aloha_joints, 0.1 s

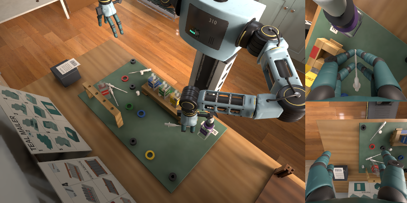R joints 24 116 -16 122 -65 86 112, 343 -395 1075, 0 0 -100, 0 100 0, 112, tips 19 -66 131, 19 66 131, -19 66 131, -19 -66 131. L joints 88 51 -102 114 -95 86 95, 403 202 893, -9 11 -99, 85 53 -2, 0, tips 19 6 131, 19 -9 131, -19 -8 131, -19 8 131. Torso joints 705. Base. Camera 793 360 1659, -40 -40 -83, -71 70 1
[1.528, 0.887, -1.782, 1.981, -1.664, 1.499, 1.667, 0.00, 0.019, 0.006, 0.131, 0.019, -0.009, 0.131, -0.019, -0.008, 0.131, -0.019, 0.008, 0.131, 0.417, 2.022, -0.280, 2.132, -1.131, 1.494, 1.958, 1.00, 0.019, -0.066, 0.131, 0.019, 0.066, 0.131, -0.019, 0.066, 0.131, -0.019, -0.066, 0.131, 0.705, 0.000, 0.000, 0.000]

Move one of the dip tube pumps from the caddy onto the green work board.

[1.449, 0.917, -1.793, 1.873, -1.747, 1.318, 1.451, 0.00, 0.019, -0.001, 0.128, 0.019, 0.003, 0.126, -0.019, 0.000, 0.127, -0.019, 0.001, 0.128, 0.417, 2.023, -0.281, 2.132, -1.131, 1.494, 1.958, 1.00, 0.019, -0.066, 0.131, 0.019, 0.066, 0.131, -0.019, 0.066, 0.131, -0.019, -0.066, 0.131, 0.705, 0.000, 0.000, 0.000]
